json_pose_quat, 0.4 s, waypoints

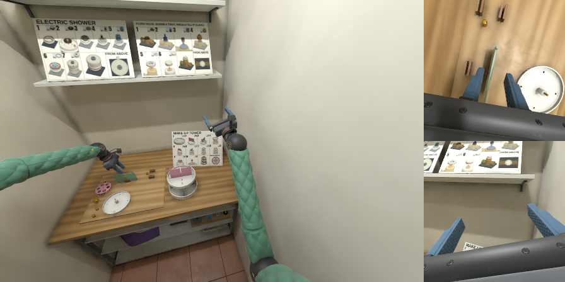R 816 48 1395, 85 48 24, 42 -87 26, 110. L 776 695 962, 10 -34 -94, -95 -30 1, 36. Base. Camera 151 17 1714, 80 6 -59, 8 -100 1
{"right": {"position": [0.816, 0.048, 1.395], "rotation": [0.093, -0.569, -0.237, -0.782], "gripper": 0.110}, "left": {"position": [0.776, 0.695, 0.962], "rotation": [0.108, 0.795, -0.579, 0.143], "gripper": 0.036}, "base": [0.000, 0.000, 0.000]}

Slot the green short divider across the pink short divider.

{"right": {"position": [0.816, 0.047, 1.395]}, "left": {"position": [0.775, 0.697, 0.958], "rotation": [0.105, 0.795, -0.580, 0.141]}}
